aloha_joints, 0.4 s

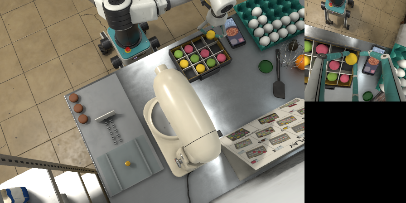R joints 114 -6 -96 81 117 -79 11, 501 255 80, -12 13 -98, 29 95 9, 41, tips 0 -28 199, 21 12 198, -25 15 199. Torso joints 285. Base. Camera 966 -275 1189, -26 11 -96, 48 87 -3
[1.993, -0.111, -1.669, 1.407, 2.048, -1.379, 0.187, 0.24, 0.000, -0.028, 0.199, 0.021, 0.012, 0.198, -0.025, 0.015, 0.199, 0.285, 0.000, 0.000, 0.000]

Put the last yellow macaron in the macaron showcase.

[1.965, -0.111, -1.689, 1.425, 2.021, -1.351, 0.197, 0.15, 0.000, -0.024, 0.199, 0.021, 0.012, 0.198, -0.022, 0.010, 0.198, 0.285, 0.000, 0.000, 0.000]
